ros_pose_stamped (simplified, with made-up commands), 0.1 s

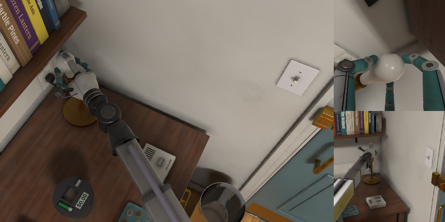R 537 817 317, 44 90 0, 78 -38 50, 58, tips 0 -36 145, 32 19 146, -32 20 146. Camera 84 285 1161, 46 18 -87, 44 -90 4
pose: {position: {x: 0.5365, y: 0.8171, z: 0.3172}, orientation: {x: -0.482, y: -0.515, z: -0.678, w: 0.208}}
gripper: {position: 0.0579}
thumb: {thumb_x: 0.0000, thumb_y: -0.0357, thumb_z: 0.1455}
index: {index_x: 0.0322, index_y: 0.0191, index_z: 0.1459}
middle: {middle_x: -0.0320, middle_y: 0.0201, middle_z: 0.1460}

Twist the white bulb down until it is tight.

pose: {position: {x: 0.5359, y: 0.8171, z: 0.3154}, orientation: {x: -0.554, y: -0.440, z: -0.699, w: 0.105}}
gripper: {position: 0.0431}
thumb: {thumb_x: 0.0000, thumb_y: -0.0064, thumb_z: 0.1330}
index: {index_x: -0.0056, index_y: -0.0032, index_z: 0.1244}
middle: {middle_x: 0.0052, middle_y: -0.0027, middle_z: 0.1250}
